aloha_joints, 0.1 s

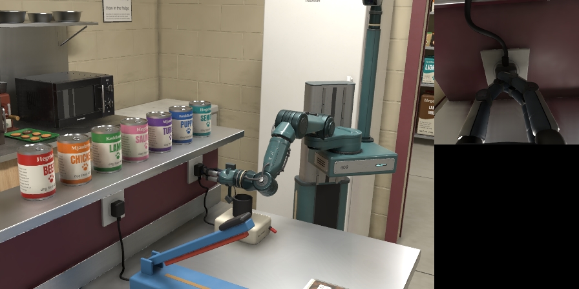R joints 73 -25 69 74 -92 88 54, 206 -586 1069, -71 -71 0, 71 -71 1, 0, tips 0 5 117, 10 -6 118, -10 -7 118. Torso joints 760. Camera 1732 -929 1594, -93 24 -27, 24 97 2
[1.268, -0.428, 1.202, 1.300, -1.612, 1.538, 0.940, 0.00, 0.000, 0.005, 0.117, 0.010, -0.006, 0.118, -0.010, -0.007, 0.118, 0.760]

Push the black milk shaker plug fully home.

[1.282, -0.418, 1.205, 1.293, -1.630, 1.526, 0.938, 0.00, 0.000, -0.004, 0.122, 0.010, 0.003, 0.123, -0.010, 0.003, 0.124, 0.761]
